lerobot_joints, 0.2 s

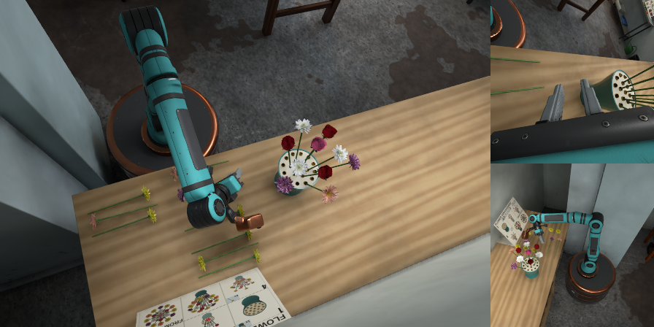R joints 9 2 105 41 108 -10, 570 60 982, -40 69 -60, 15 70 70, 28. Base. Camera 832 -183 1968, -26 28 -92, 51 85 11
{"j1.pos": 8.9, "j2.pos": 1.9, "j3.pos": 104.7, "j4.pos": 40.6, "j5.pos": 107.9, "j6.pos": -9.6, "grip.pos": 25, "forward.pos": 0.0, "left.pos": 0.0, "turn_left.pos": 0.0}

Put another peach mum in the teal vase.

{"j1.pos": 10.3, "j2.pos": -2.6, "j3.pos": 109.2, "j4.pos": 33.1, "j5.pos": 102.5, "j6.pos": -32.8, "grip.pos": 25, "forward.pos": 0.0, "left.pos": -0.1, "turn_left.pos": 0.0}
